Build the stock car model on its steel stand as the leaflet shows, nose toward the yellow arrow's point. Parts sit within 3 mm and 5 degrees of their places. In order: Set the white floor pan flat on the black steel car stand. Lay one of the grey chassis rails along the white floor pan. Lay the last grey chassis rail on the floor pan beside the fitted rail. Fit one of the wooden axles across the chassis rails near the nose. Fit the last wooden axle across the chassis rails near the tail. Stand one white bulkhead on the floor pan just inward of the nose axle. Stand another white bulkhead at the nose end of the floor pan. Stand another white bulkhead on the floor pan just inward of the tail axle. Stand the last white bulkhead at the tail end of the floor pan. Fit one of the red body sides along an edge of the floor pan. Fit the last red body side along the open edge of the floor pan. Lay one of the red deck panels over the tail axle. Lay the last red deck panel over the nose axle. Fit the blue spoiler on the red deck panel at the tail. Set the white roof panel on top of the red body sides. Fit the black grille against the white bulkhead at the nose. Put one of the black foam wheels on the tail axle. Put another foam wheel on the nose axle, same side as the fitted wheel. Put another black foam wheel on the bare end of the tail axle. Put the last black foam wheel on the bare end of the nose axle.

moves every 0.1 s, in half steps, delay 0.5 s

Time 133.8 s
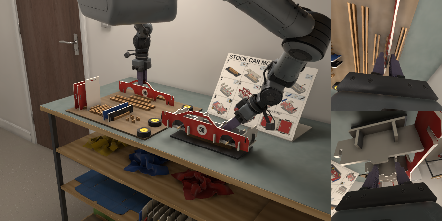C522 R559630538448576540439500421047e583532450 L469630673500600500562501579018e446506626

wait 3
L500472500
L502448496
L518448472
L540460444
L553472426
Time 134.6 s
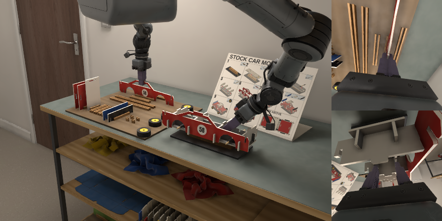C522 R559630538448576540439500421047e583532450 L469630673500600500562501579005e446506626

L556480420
L559486418
L562486418
L561486417500498500500
L558486416
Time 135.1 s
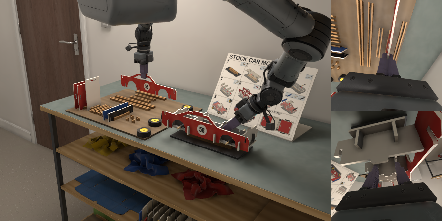C522 R559630538448576540439500421047e583532449 L475619665500600500562500579005e437497626

L558486416e529500505
L559486418e538496507
L560486419
L559486418
L559486418
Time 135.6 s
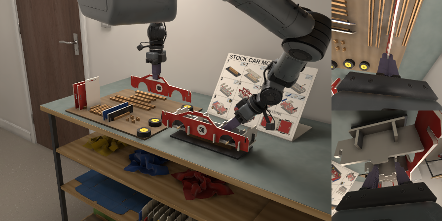C522 R559630538448576540439500421047e583532450 L492615641500600500561500579005e438497626

L559486418
L559488418e568504499
L562488418e573506496
L563490420e577510491
L566496421e585514484
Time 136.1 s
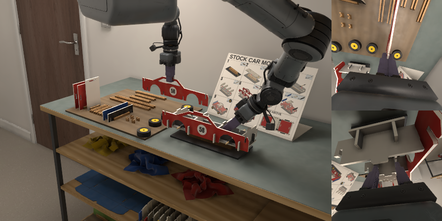C522 R559630538448576540439500421047e583532449 L508611618500600500561500579005e451498627

L570500423e590512478
L572504426e591516471
L571506429e587514466
L569508430499500498500
L558508438
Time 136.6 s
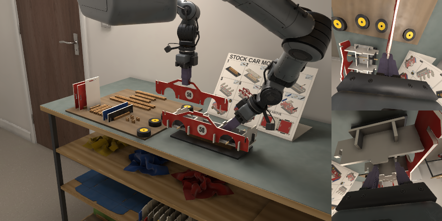C522 R559630538448576540439500421047e583532450 L525607595500600500561500579004e472501625

L542510447
L527512457
L516512466
L508506483
hold
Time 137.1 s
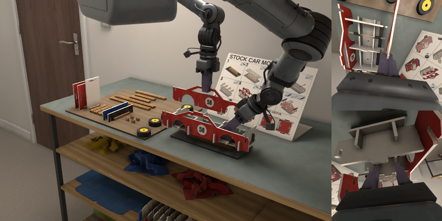C522 R559630538448576540439500421047e583532450 L544609574500600500561500579004e496505614

L500500500
hold
hold
hold
hold
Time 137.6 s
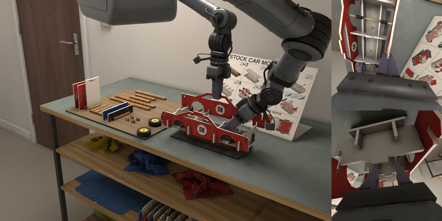C522 R559630538448576540439500421047e583532450 L550611565500600500561500579004e502508610

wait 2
L498504497501498502500
L496510493
L495514496
L497516499498500501500
L500516500
L500514500
L497512499
L497510499
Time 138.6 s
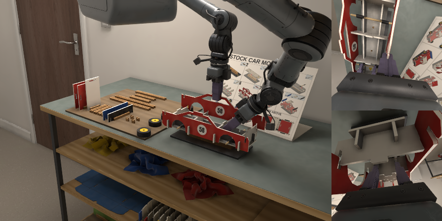C522 R559630538448576540439500421047e583532450 L549613564499600500560500580004e502509609

L500510500
L500510500
L500508500
L500508500e505498497
hold
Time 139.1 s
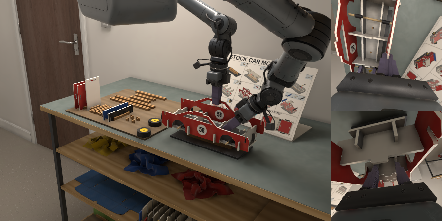C522 R559630538448576540439500421047e583532450 L549617564499600499561501580004e502511608

hold
hold
L497506499
L498510501
L500510500
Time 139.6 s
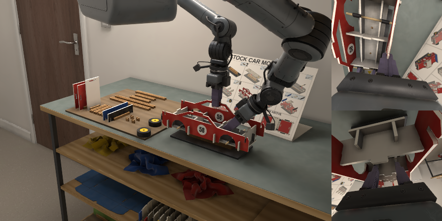C522 R559630538448576540439500421047e583532450 L549619564499600500560501580004e503512607

L500506500
hold
L499502498500500500514
hold
hold
hold
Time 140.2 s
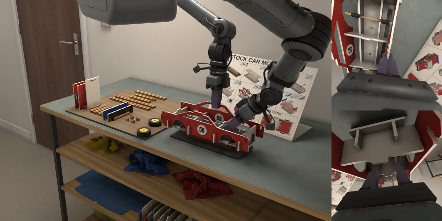C522 R559630538448576540439500421047e583532450 L549621565499600499560501580005e503513607

hold
hold
hold
hold
L497474502
L487452506502496499500
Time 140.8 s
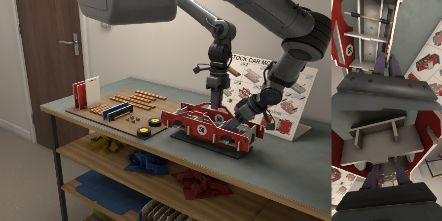C522 R559630538448576540439500421047e583532450 L549621564499600499560501580019e503513607

L456464516501486494500
L419490525502478492500
L403502530502474492500e407494552
L403506530501474490500
L404506532501474490500
L403506533501474490500
L404506532501472490500
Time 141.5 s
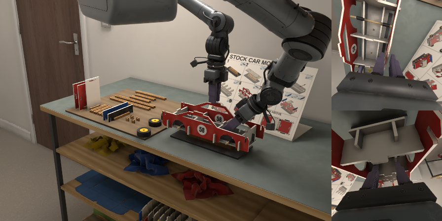C522 R559630538448576540439500421047e583532450 L542614567502600500555499584019e493510615

L403506530501472490500
L403506530502474489500
L403506533502474489500
L403506533501474490500
L404506532501474490500
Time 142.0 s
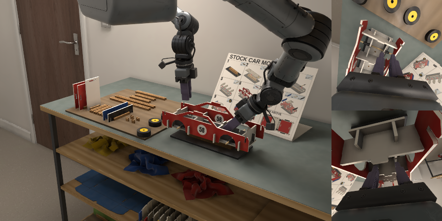C522 R559630538448576540439500421047e583532450 L516615577511599503531493595019e462508625

L404504532501472490500
L404504532502472489500
L405504534502474489500
L405504534502474489500
L405504534502474489500
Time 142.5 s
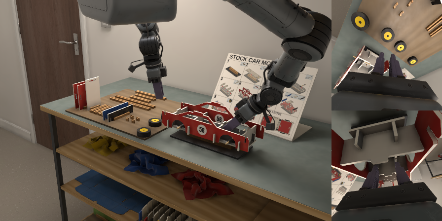C522 R559630538449576540439500421047e583532450 L489617586520598509505490599019e426501623

Re497506502 L404504535502474489500e479466485
L404504535502472489500e495470496
L403504533502472489500e503484501
L405504534502472489500e504492502
L404506535502474489500e505504504
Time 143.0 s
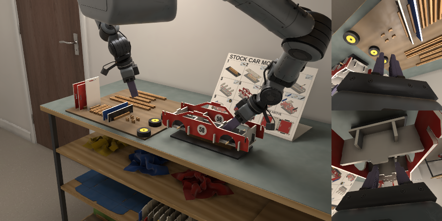C522 R559630538449576540439500421047e583532450 L462618596526595516478490597019e407488614

L403506533502474489500e510516505
L403504533502472489500e511526507
L403504533501472490500e510530508
L403504533501474490500
L402506531504474491500
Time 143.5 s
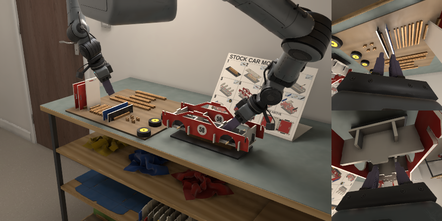C522 R559630538448576540439500421047e583532449 L435619606530592525452492587019e407484614

L406510531504474491500
L426526528502478492500
L451546524501484494500e495564484
L481552519e492548484
L499542517e499530491
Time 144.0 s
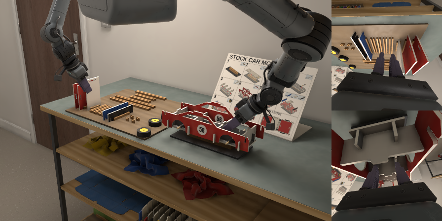C522 R559630538448576540439500421047e583532449 L408620616532589534431497572019e409494615

L509524514
hold
hold
hold
hold
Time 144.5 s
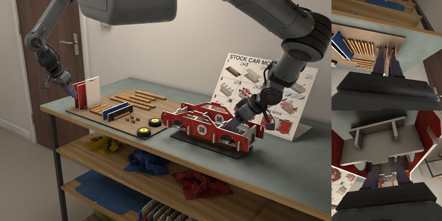C522 R559630538449576540439500421047e583532449 L394630623531586539421501562019e408508612

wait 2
L504512507
L510524512
L513528513
L510524512
hold
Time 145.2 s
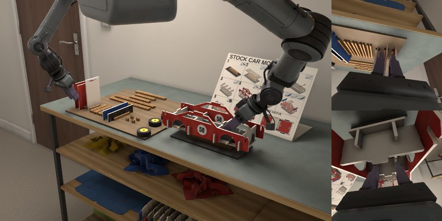C522 R559630538448576540439500421047e583532449 L395632624531587540421500561019e408508612

L501504502
hold
L498500501500498500482
hold
hold
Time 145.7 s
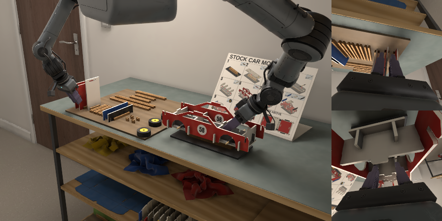C522 R559630538448576540439500421047e583533449 L398637627531586540421500562019e409512611

L499500498
hold
hold
hold
hold
L499472498
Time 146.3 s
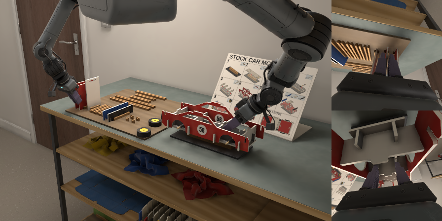C522 R559630538448576540439500421047e583532449 L398638627531586540421500561005e409512611

L499442498
L499418503
L501406502
L498398501
L500396500
L506396498500504500500
L514400496501508502500
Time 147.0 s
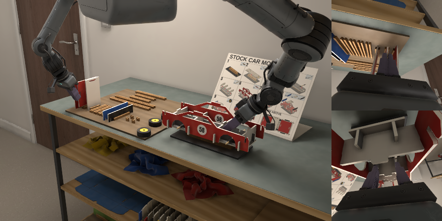C522 R559630538448576540439500421047e583533450 L398629627530587540421500561004e409501614

L537418488503516505500
L563440484504524510500
L579470479505528511500
L584494475505532511500
L586508474504534514500
